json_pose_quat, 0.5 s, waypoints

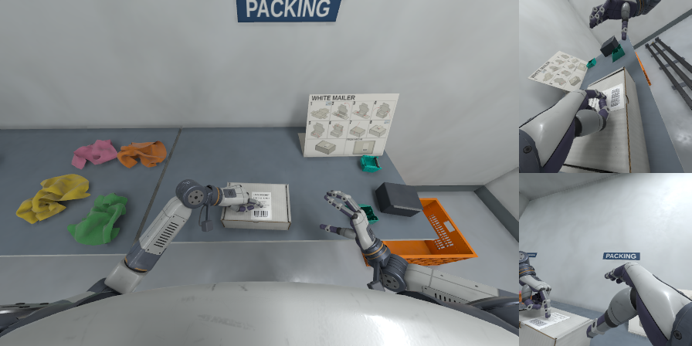R 350 -209 984, 59 74 -32, 50 -2 87, 96, tips 15 -11 123, 21 100 126, 4 104 126, -12 104 121, -28 103 103. L 409 56 884, 6 -18 -98, -33 93 -19, 0, tips 32 -78 94, 29 -110 121, 5 -40 64, -10 -38 59, -22 -37 54. Base. Head 0 53. Camera 125 -1 1484, 60 0 -80, 0 -100 0
{"right": {"position": [0.350, -0.209, 0.984], "rotation": [0.074, 0.421, 0.695, 0.578], "gripper": 0.096, "thumb": [0.015, -0.011, 0.123], "index": [0.021, 0.100, 0.126], "middle": [0.004, 0.104, 0.126], "ring": [-0.012, 0.104, 0.121], "little": [-0.028, 0.103, 0.103]}, "left": {"position": [0.409, 0.056, 0.884], "rotation": [0.016, -0.167, 0.981, -0.095], "gripper": 0.000, "thumb": [0.032, -0.078, 0.094], "index": [0.029, -0.110, 0.121], "middle": [0.005, -0.040, 0.064], "ring": [-0.010, -0.038, 0.059], "little": [-0.022, -0.037, 0.054]}, "base": [0.000, 0.000, 0.000], "head": [-0.003, 0.924]}

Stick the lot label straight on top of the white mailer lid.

{"right": {"position": [0.349, -0.208, 0.984], "rotation": [0.075, 0.421, 0.695, 0.578], "index": [0.021, 0.103, 0.125], "middle": [0.004, 0.105, 0.126], "ring": [-0.012, 0.105, 0.121], "little": [-0.028, 0.102, 0.103]}, "left": {"position": [0.396, 0.057, 0.874], "rotation": [0.016, -0.168, 0.981, -0.095], "thumb": [0.033, -0.077, 0.094], "index": [0.029, -0.109, 0.122], "ring": [-0.009, -0.038, 0.059]}, "head": [-0.005, 0.924]}
